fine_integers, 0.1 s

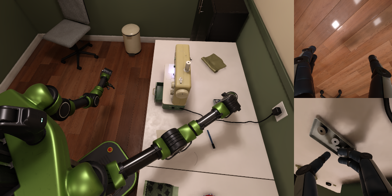R 901 -265 788, 20 26 -94, -97 -4 -22, 19, tips 0 -41 146, 12 -4 138, -12 -6 136. L 442 593 406, 0 0 -100, -100 0 0, 126, tips 0 75 145, 12 -74 147, -12 -74 147. Camera 239 -391 1690, 30 44 -85, 78 -63 -4
90092,-26474,78768,-20523,19115,423,1877,0,-4070,14609,1152,-404,13795,-1151,-562,13630,44166,59327,40553,22200,-22190,-8,12610,0,7519,14543,1151,-7410,14652,-1152,-7410,14652

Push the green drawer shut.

89980,-24898,83829,-21147,18514,224,1776,0,-3984,14551,1152,-399,13792,-1152,-576,13622,44150,59329,40545,22206,-22197,0,12610,0,7519,14542,1152,-7410,14652,-1152,-7410,14652
